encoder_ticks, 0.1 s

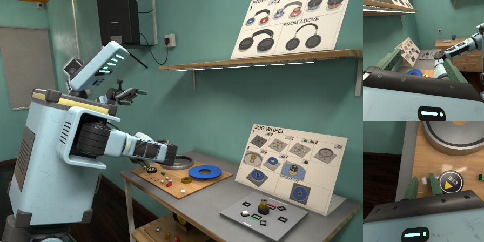R joints 86 -2 -92 98 -149 87 82, 437 134 32, 56 18 -81, 31 -95 0, 30. L joints 75 52 -27 126 114 -46 142, 409 103 419, 19 -98 -7, -92 -15 -36, 110. Torso joints 458. Base. Camera -220 -1069 538, 60 78 -19, 78 -62 -5
3029,2026,1000,3165,350,3041,2984,30,2906,2638,1744,3486,3351,1527,3666,110,458,0,0,2048

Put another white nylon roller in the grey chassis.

3029,2026,1000,3165,351,3041,2984,0,2906,2638,1744,3486,3351,1527,3666,110,458,0,0,2048
